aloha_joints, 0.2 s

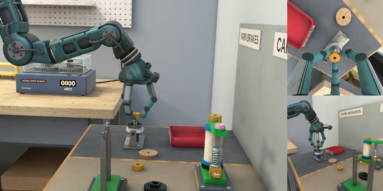R joints 28 12 97 9 -70 167, 473 -188 91, 0 0 -100, -97 25 0, 30, tips 0 -24 153, 19 11 152, -20 12 153. Torso joints 810. Camera 105 -1197 365, 36 91 -20, 93 -36 3
[0.484, 0.215, 1.691, 0.158, -1.220, 2.913, 0.20, 0.000, -0.024, 0.153, 0.019, 0.011, 0.152, -0.020, 0.012, 0.153, 0.810]

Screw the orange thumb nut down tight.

[0.482, 0.218, 1.688, 0.158, -1.221, 2.911, 0.24, 0.000, -0.026, 0.153, 0.022, 0.013, 0.152, -0.022, 0.013, 0.153, 0.810]
